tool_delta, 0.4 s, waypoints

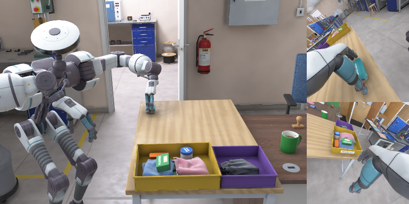R -318 573 1116, 6 99 9, 85 0 -53, 100, tips 21 -2 153, 30 118 155, 6 119 155. L -44 725 1746, 0 100 -5, 3 5 100, 119, tips 21 12 152, 30 -128 154, 6 -129 155. Base. Camera 757, -1 37 93, 100 3 0

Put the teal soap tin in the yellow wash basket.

R500500500500500500501t500499500i500500500m500500500 L500500506500500500496t500495501i500503501m500503500 B500500500
